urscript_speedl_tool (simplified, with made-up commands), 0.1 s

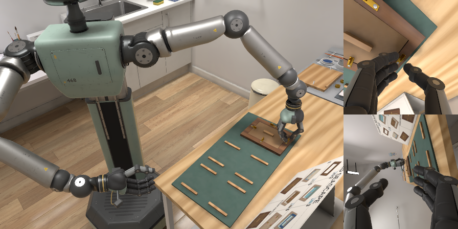R -120 765 592, 97 10 20, -11 99 0, 49, tips 0 -34 145, 23 33 147, 0 33 147, -23 33 147. L 472 846 853, 5 99 -12, 97 -8 -22, 9, tips 0 14 145, 23 -13 147, 0 -12 147, -23 -13 147. Base. Camera 904, -4 63 78, 100 6 0

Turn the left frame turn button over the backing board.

right: speedl(in_tool([0.000, 0.000, 0.000, 0.00, 0.00, 0.00]), a=5)
right: rq_move(154)
right: set_thumb([0.000, 0.000, 0.000])
right: set_index([0.000, 0.000, 0.000])
right: set_middle([0.000, 0.000, 0.000])
right: set_ring([0.000, 0.000, 0.000])
left: speedl(in_tool([0.006, -0.004, 0.064, -0.02, -0.07, -0.20]), a=5)
left: rq_move(237)
left: set_thumb([0.000, 0.000, 0.000])
left: set_index([0.000, 0.000, 0.000])
left: set_middle([0.000, 0.000, 0.000])
left: set_ring([0.000, 0.000, 0.000])
set_base([0.000, 0.000, 0.00])
